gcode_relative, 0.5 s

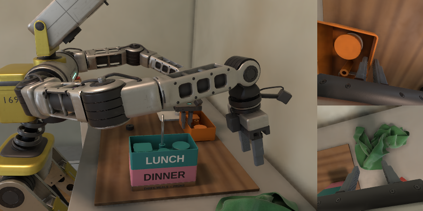R 574 -410 984, 25 0 -97, 0 -100 0, 56. L 544 85 841, 0 0 -100, -100 -1 0, 15. Base. Camera 260 -951 1310, 15 93 -34, 99 -15 2

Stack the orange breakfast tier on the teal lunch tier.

T2 G91 G1 X0.7 Y0.1 Z-15.2
